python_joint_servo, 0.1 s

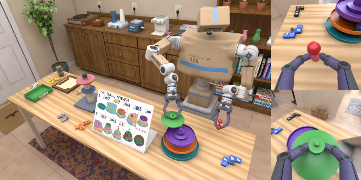R joints 98 9 -104 76 -37 -23 -148, 619 0 945, 69 38 -61, 49 -87 1, 33, tips 0 -23 145, 0 26 146. L joints 9 10 -7 126 -37 -84 139, 463 241 843, 72 0 -69, 0 -100 0, 18, tips 0 16 145, 0 -19 146. Torso joints 438. Base. Camera 1415 327 1754, -66 -48 -58, -54 84 -8
right.servo_j([1.716, 0.152, -1.812, 1.323, -0.637, -0.406, -2.584])
right.gripper.move(0.033)
right.move_thumb(0.000, -0.023, 0.145)
right.move_index(0.000, 0.026, 0.146)
left.servo_j([0.151, 0.182, -0.118, 2.208, -0.641, -1.472, 2.418])
left.gripper.move(0.018)
left.move_thumb(0.000, 0.016, 0.145)
left.move_index(0.000, -0.019, 0.146)
torso.move(0.438)
base.move(0.000, 0.000, 0.000)

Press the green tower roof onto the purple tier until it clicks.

right.servo_j([1.714, 0.155, -1.813, 1.324, -0.632, -0.408, -2.586])
right.gripper.move(0.018)
right.move_thumb(0.000, 0.005, 0.133)
right.move_index(0.000, -0.018, 0.123)
left.gripper.move(0.003)
left.move_thumb(0.000, -0.012, 0.130)
left.move_index(0.000, 0.022, 0.122)
